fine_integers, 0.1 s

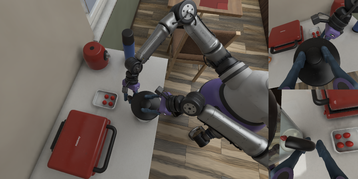R 584 -349 1030, 42 38 -82, 41 -89 -20, 17. L 536 -250 1147, 52 -55 -65, -72 -69 0, 49. Camera 658 -131 1725, -18 -34 -92, -85 52 -3
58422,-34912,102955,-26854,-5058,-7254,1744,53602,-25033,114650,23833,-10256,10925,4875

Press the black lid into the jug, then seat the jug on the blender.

58372,-34838,103099,-26733,-5059,-7178,0,53537,-24987,114621,24054,-10369,10728,3919
